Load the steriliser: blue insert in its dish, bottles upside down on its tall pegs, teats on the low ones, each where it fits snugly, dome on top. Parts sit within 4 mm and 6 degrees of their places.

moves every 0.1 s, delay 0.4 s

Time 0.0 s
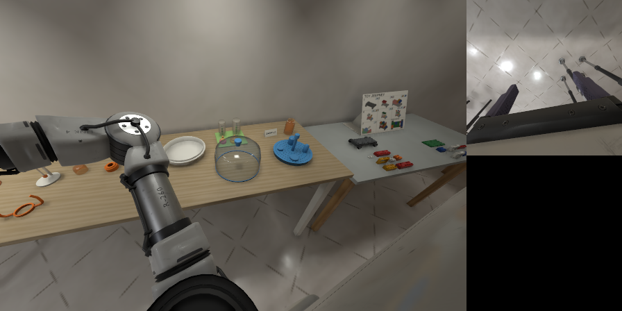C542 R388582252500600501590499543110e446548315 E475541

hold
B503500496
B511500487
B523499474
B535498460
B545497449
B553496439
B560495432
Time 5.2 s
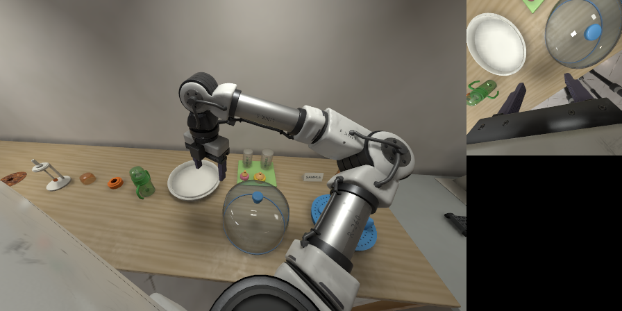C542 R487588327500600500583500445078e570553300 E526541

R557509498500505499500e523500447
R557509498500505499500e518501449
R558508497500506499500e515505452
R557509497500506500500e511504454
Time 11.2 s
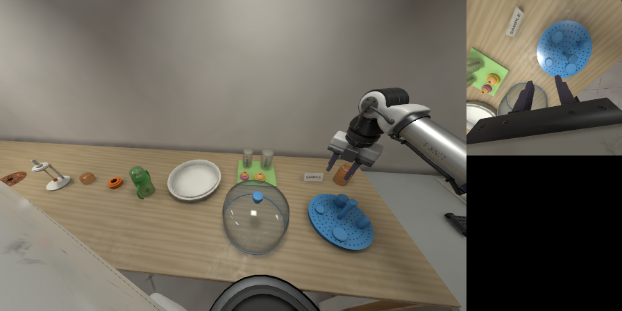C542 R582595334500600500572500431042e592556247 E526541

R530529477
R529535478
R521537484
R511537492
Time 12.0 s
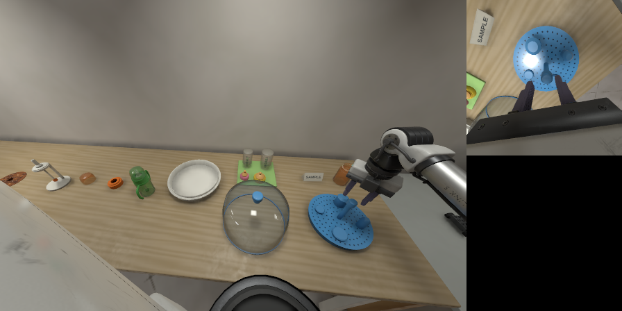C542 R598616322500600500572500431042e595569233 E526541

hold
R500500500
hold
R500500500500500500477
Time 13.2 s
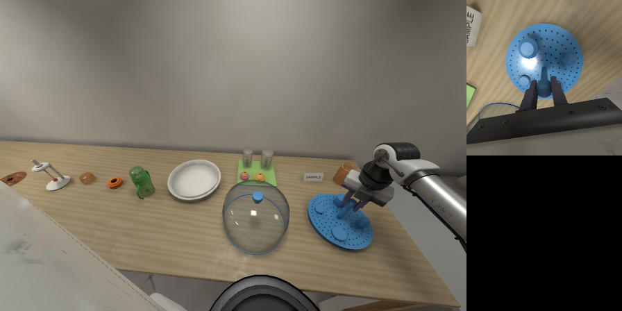C542 R598623322500600500572500431025e595572232 E526541

R490457511500493500500
R484451518500490500500
R480451523500489500500
R475454526500489500500
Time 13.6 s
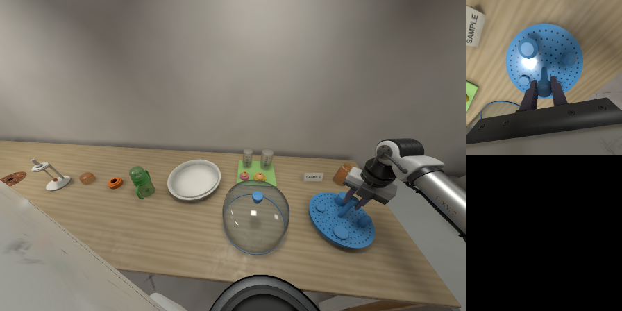C542 R598617322500600500573500432025e595569233 E526541

R471458528500489500500
R466464528501489500500
R459471528501489500500
R454479526500489500500
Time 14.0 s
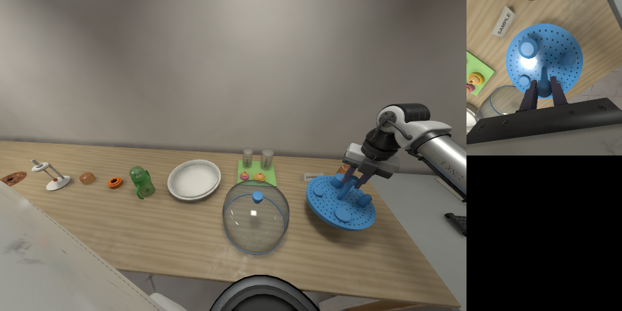C542 R588595333500600500584500445025e593558244 E526541

R450485524500489500500
R447491522500489500500
R446496521500489500500
R446498520500489500500
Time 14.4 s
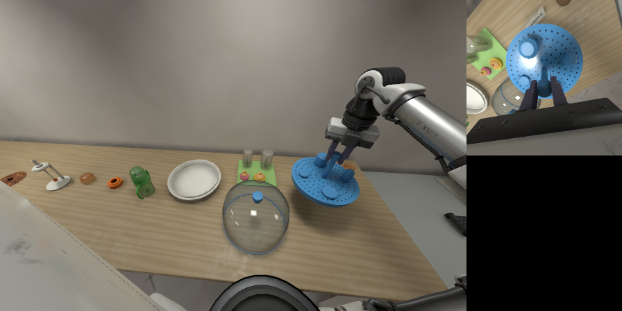C542 R573585343500600500591500458025e590552258 E526541

R445499519501489500500
R445499519501489500500e482493534
R445500519500489500500e479492535
R445500520500489500500
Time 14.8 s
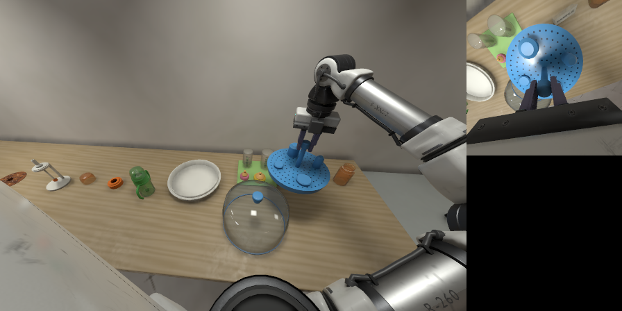C542 R551582352500600499596500473025e585549273 E526541

R445499519500489500500
R445499519500489500500
R445500519500489501500
R445501518501489501500
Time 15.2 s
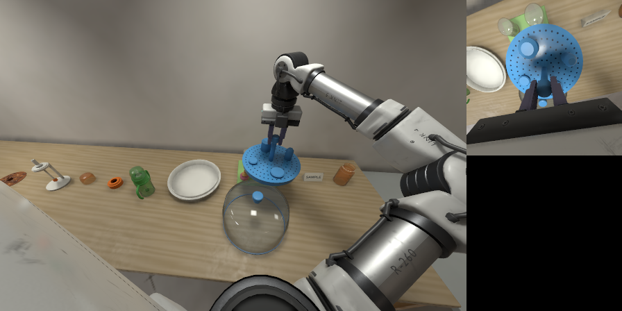C542 R528582360500600500599500489025e576546288 E526541

R445504516501489500500
R446509514501489500500
R446514511500489500500
R448521507500489500500
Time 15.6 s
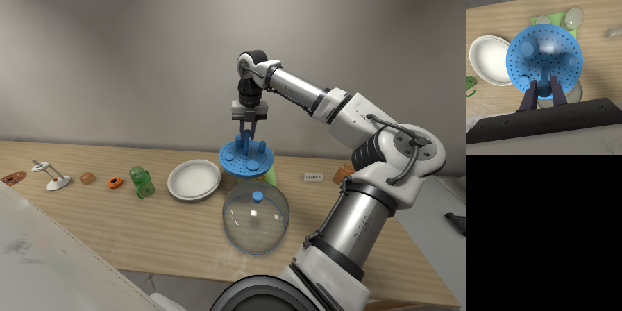C542 R505583368500600500600500505025e563546303 E526541

R450527502500489500500
R454532498500489500500
R458536495500489500500
R466534494501491500500
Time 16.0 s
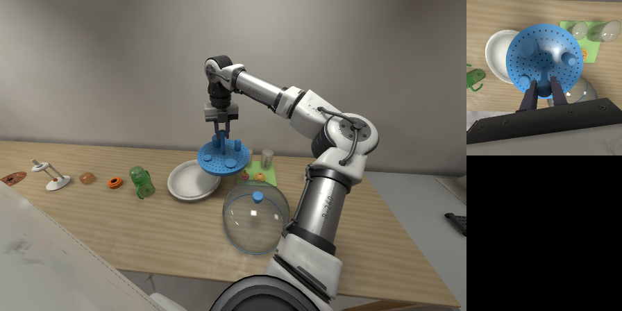C542 R482588372500600500598500521025e549548316 E526541

R475527494500493501500e489510508
R485516496500495501500
R494506498
R499500499
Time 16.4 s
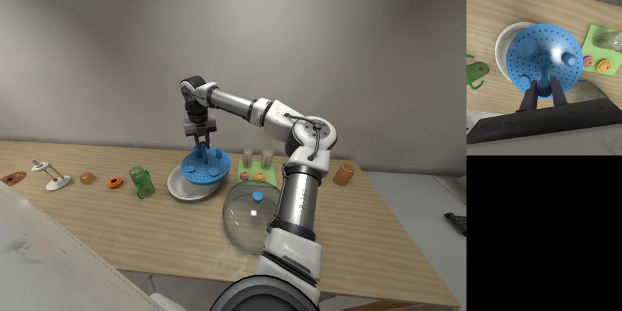C542 R465603371501600500593499536025e540555323 E526541

hold
R500499500
R494501501
R484505502
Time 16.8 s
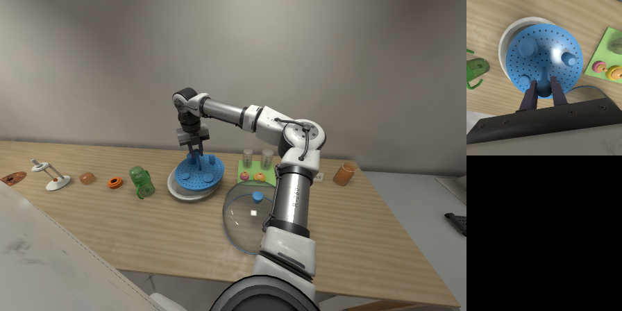C542 R461607370500600500592500540025e538556324 E526541

R479512502
R481521501
R488525501
R495522500500501500500
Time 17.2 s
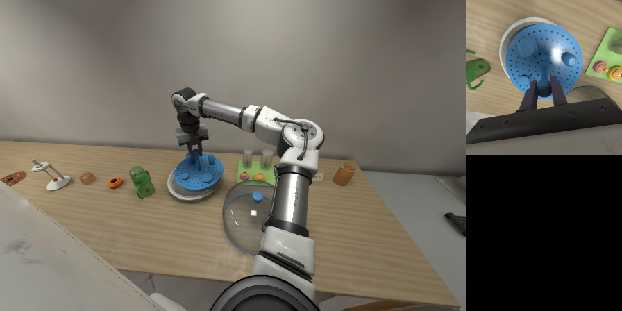C542 R457609370500600500592500540025e535557325 E526541

R498517500
R499515500
R500512500
hold
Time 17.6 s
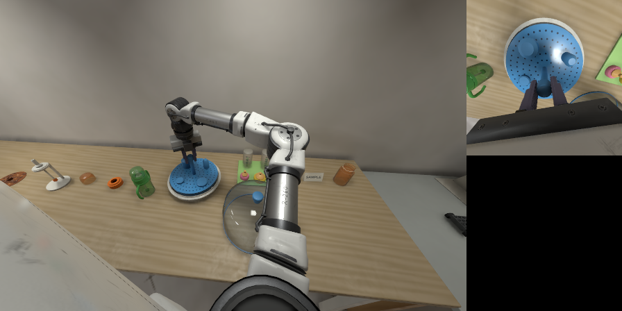C542 R453617371500600500592500539025e531561328 E526541

hold
R500502500500500500540
R500501500500500500540
R500500500500500500540
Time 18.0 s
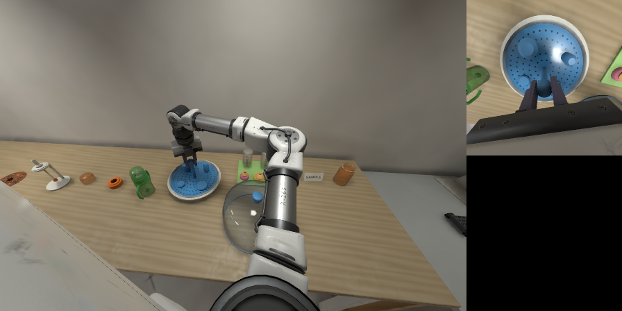C542 R452622371500600500592500539025e531564328 E526541

R500500500500500500540
R500498500500500500535
R500496500
R500487500
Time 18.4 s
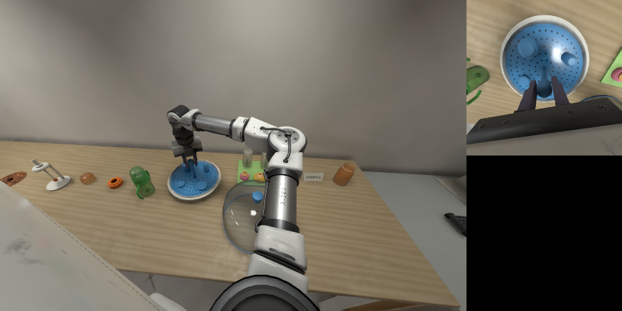C542 R452622371500600500592500539043e531564328 E526541

R501478500
R507472502
R514473504500502500500
R527478507500508500500
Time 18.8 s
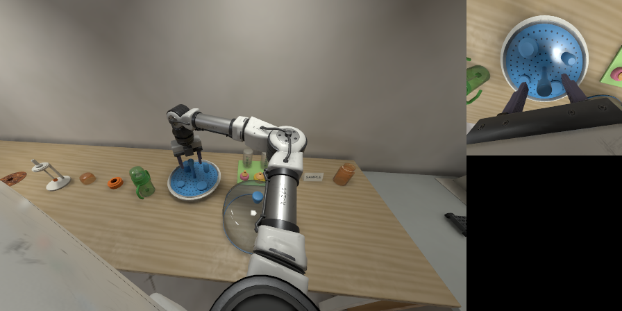C542 R452620371500600500592500539078e531562328 E526541

R539485510500514500500
R546491513500517500500
R548494513500518500500
R548496513499518500500
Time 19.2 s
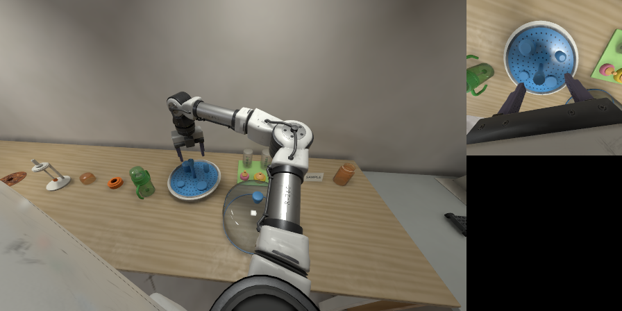C542 R458609372500600500594500535078e535557326 E526541

R548497513499518500500
R548500513500519500500
R547502513500519500500
R547505513500518500500
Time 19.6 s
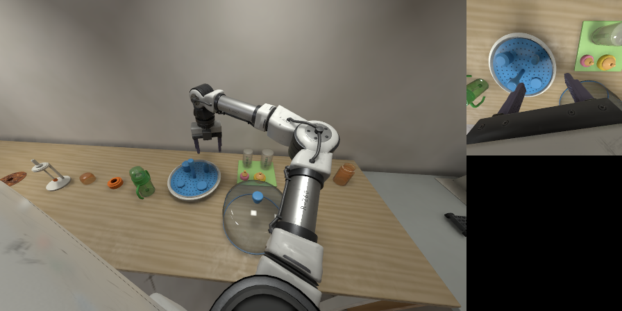C542 R478606378500600500600500510078e546556320 E526541

R547507513500518499500
R548508513500518499500
R547508513500518500500
R547509512500518500500
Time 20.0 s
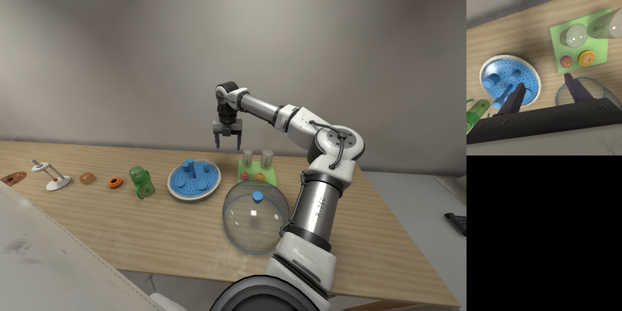C542 R497606383499600500598501483078e555556315 E526541

R547509512500517499500
R547509513500511499500
R545510512
R537508510
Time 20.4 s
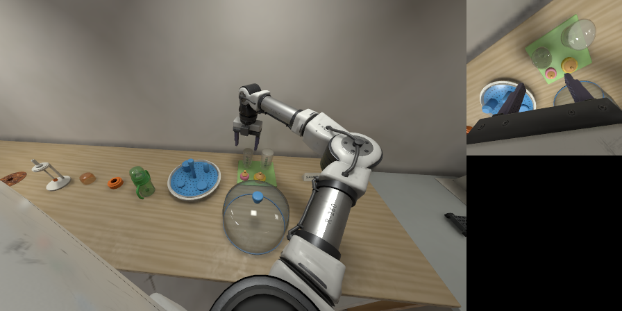C542 R517610388500600500590500457078e561558311 E526541

R527505507501500500500
R513502504
R504501501
hold
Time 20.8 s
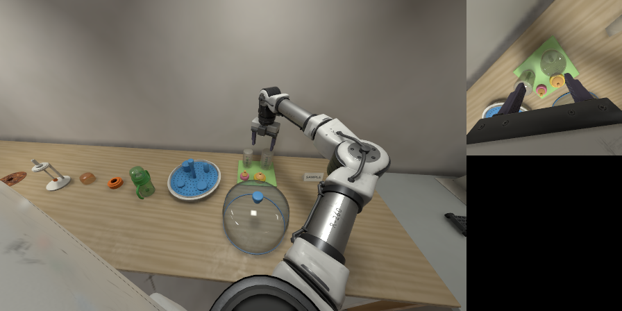C542 R535614393500600499586500449078e564561309 E526541

hold
R501510499500500500495
R501521498
R501530498
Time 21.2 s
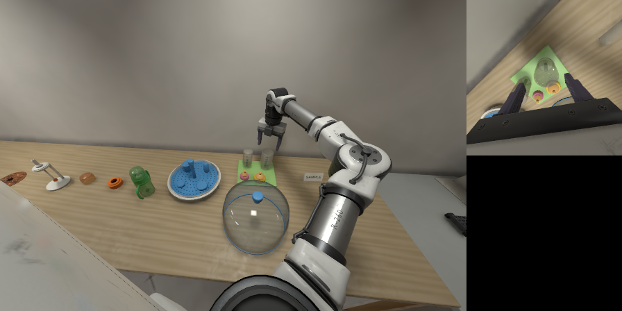C542 R539614394500600500586500449078e565562309 E526541

R501531499
R501526500
R501518500
R500509500
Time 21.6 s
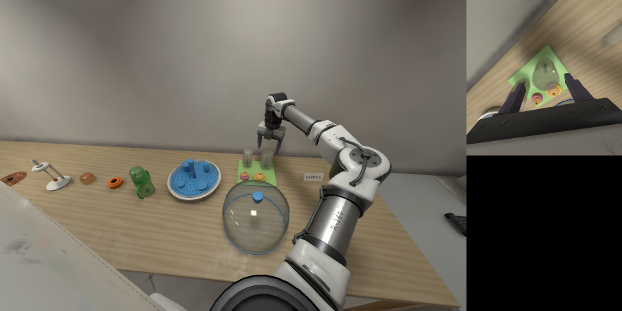C542 R539622394500600500586500449076e566565308 E526541

hold
R500500500
hold
R500500500500500500475
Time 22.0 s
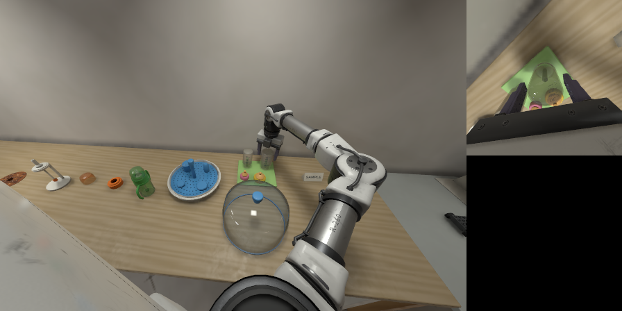C542 R539630394500600500586500449073e567569308 E526541

hold
hold
hold
hold
